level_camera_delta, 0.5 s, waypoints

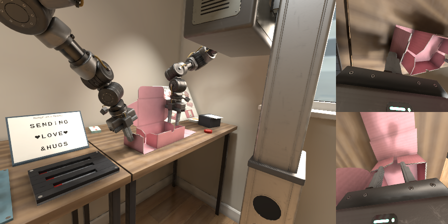R 41 222 866, -6 100 6, 74 9 -66, 46. L -149 243 632, 26 92 30, 60 -40 69, 0. Base. Camera 299, 1 19 98, 100 -5 0

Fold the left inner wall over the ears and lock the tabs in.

R502509501499500499503 L502542503486500512500 B500500500
